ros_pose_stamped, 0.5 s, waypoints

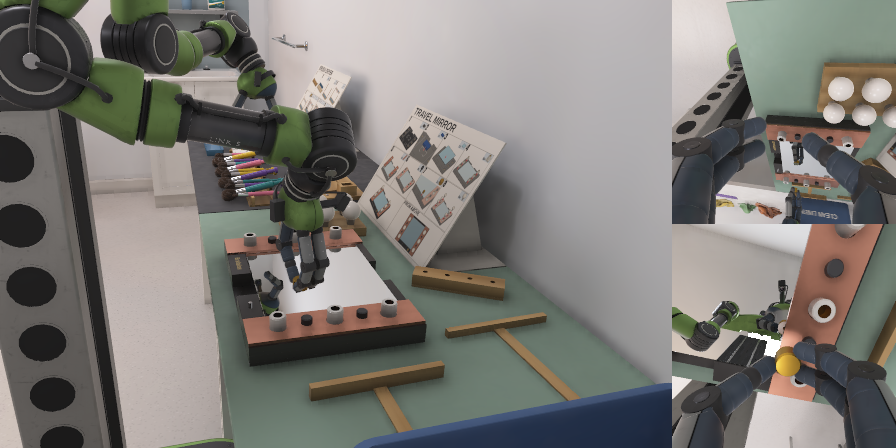R 259 -146 104, 0 -1 -100, 32 -95 1, 14, tips 0 -15 145, 12 17 146, -12 16 146. L 264 358 218, -15 -40 -91, 98 -14 -10, 33, tips 0 25 145, 12 -24 147, -12 -24 146. Base. Camera 90 -908 505, 27 89 -37, 96 -28 3
right_pose: {position: {x: 0.2593, y: -0.1457, z: 0.1042}, orientation: {x: 0.986, y: 0.165, z: -0.002, w: 0.007}}
right_gripper: {position: 0.0141}
right_thumb: {thumb_x: 0.0000, thumb_y: -0.0147, thumb_z: 0.1447}
right_index: {index_x: 0.0115, index_y: 0.0168, index_z: 0.1463}
right_middle: {middle_x: -0.0115, middle_y: 0.0162, middle_z: 0.1462}
left_pose: {position: {x: 0.2639, y: 0.3585, z: 0.2183}, orientation: {x: 0.730, y: 0.648, z: -0.193, w: 0.100}}
left_gripper: {position: 0.0326}
left_thumb: {thumb_x: 0.0000, thumb_y: 0.0253, thumb_z: 0.1451}
left_index: {index_x: 0.0115, index_y: -0.0244, index_z: 0.1468}
left_middle: {middle_x: -0.0115, middle_y: -0.0242, middle_z: 0.1463}
base: {forward: 0.0000, left: 0.0000, turn_left: 0.000}

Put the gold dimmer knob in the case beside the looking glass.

right_pose: {position: {x: 0.1870, y: -0.1020, z: 0.0953}, orientation: {x: 0.985, y: 0.170, z: 0.000, w: -0.002}}
right_gripper: {position: 0.0005}
right_thumb: {thumb_x: 0.0000, thumb_y: -0.0037, thumb_z: 0.1401}
right_index: {index_x: 0.0115, index_y: 0.0066, index_z: 0.1429}
right_middle: {middle_x: -0.0115, middle_y: 0.0074, middle_z: 0.1430}
left_pose: {position: {x: 0.2631, y: 0.3581, z: 0.2187}, orientation: {x: 0.730, y: 0.648, z: -0.192, w: 0.100}}
left_gripper: {position: 0.0322}
left_thumb: {thumb_x: 0.0000, thumb_y: 0.0254, thumb_z: 0.1450}
left_index: {index_x: 0.0115, index_y: -0.0250, index_z: 0.1467}
left_middle: {middle_x: -0.0115, middle_y: -0.0243, middle_z: 0.1463}
base: {forward: 0.0000, left: -0.0001, turn_left: 0.000}
